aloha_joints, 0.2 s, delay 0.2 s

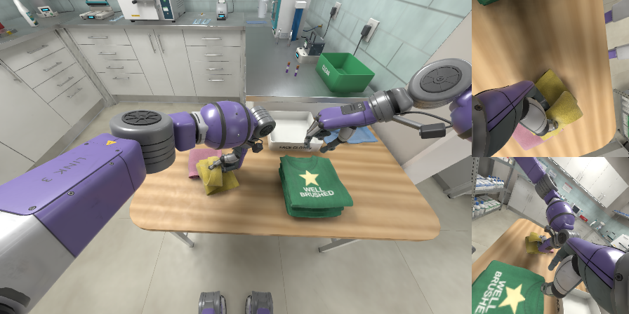R joints 111 75 -89 109 122 -55 -52, 447 -219 993, 4 13 -99, 26 96 14, 17, tips 15 25 124, 15 69 126, 7 44 74, -10 40 66. L joints 99 -1 -99 59 71 -108 -14, 465 75 860, -23 92 -31, -8 30 95, 0, tips 16 -35 124, 18 -55 124, 7 -45 63, -10 -43 56. Torso joints 434. Base. Head 0 52. Camera 161 0 1310, 62 0 -78, 0 -100 0
[1.728, -0.009, -1.723, 1.026, 1.245, -1.886, -0.245, 0.00, 0.016, -0.035, 0.124, 0.018, -0.055, 0.124, 0.007, -0.045, 0.063, -0.010, -0.043, 0.056, 1.929, 1.307, -1.550, 1.904, 2.122, -0.958, -0.915, 0.17, 0.015, 0.025, 0.124, 0.015, 0.069, 0.126, 0.007, 0.044, 0.074, -0.010, 0.040, 0.066, 0.434, 0.000, 0.000, 0.000, -0.002, 0.902]

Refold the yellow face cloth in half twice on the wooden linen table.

[1.721, -0.017, -1.725, 1.016, 1.242, -1.883, -0.245, 0.00, 0.018, -0.061, 0.114, 0.020, -0.034, 0.114, 0.007, -0.045, 0.064, -0.010, -0.042, 0.058, 1.929, 1.307, -1.550, 1.904, 2.122, -0.958, -0.915, 0.18, 0.015, 0.024, 0.125, 0.015, 0.069, 0.126, 0.007, 0.044, 0.074, -0.010, 0.040, 0.067, 0.434, 0.000, 0.000, 0.000, -0.001, 0.902]
